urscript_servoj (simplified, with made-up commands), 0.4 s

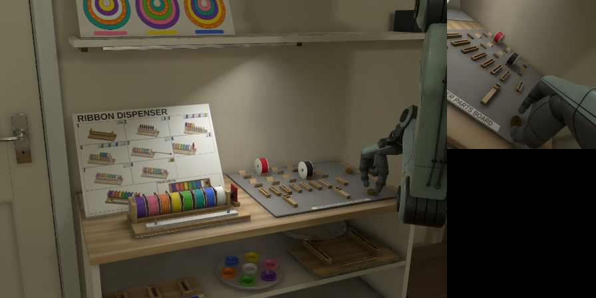R joints 57 3 111 23 -82 -35, 418 -345 41, 3 -1 -100, 95 -32 3, 17, tips 19 31 148, 20 81 150, 8 52 90, -13 48 80. Torso joints 672. Base. Camera -320 851 542, 74 -61 -28, -64 -77 0
servoj([0.9966, 0.0454, 1.9457, 0.4068, -1.4395, -0.6082])
rq_move(218)
set_thumb([0.019, 0.031, 0.148])
set_index([0.020, 0.081, 0.150])
set_middle([0.008, 0.052, 0.090])
set_ring([-0.013, 0.048, 0.080])
set_torso([0.672])
set_base([0.000, 0.000, 0.0000])

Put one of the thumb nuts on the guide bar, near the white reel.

servoj([0.9962, 0.0346, 1.9170, 0.4088, -1.3989, -0.6243])
rq_move(234)
set_thumb([0.019, 0.032, 0.148])
set_index([0.022, 0.071, 0.150])
set_middle([0.007, 0.052, 0.090])
set_base([0.000, 0.000, -0.0005])
